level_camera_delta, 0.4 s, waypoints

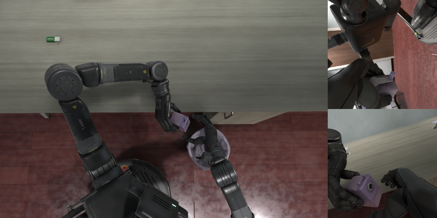R 105 912 109, -68 64 36, 46 -1 89, 72, tips 15 3 124, 21 90 126, 4 91 125, -13 91 122, -28 93 108. L 51 920 134, 70 62 -37, 47 0 89, 40, tips 15 -19 124, 20 -74 125, 4 -74 125, -12 -73 122, -28 -82 109. Camera 1782, 0 98 20, 100 0 0

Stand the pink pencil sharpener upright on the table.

R546484470500500500501t500500500i500500500m500500500r500500500l500500500 L500500500500500500486t499468490i501519495m500509497r500506499
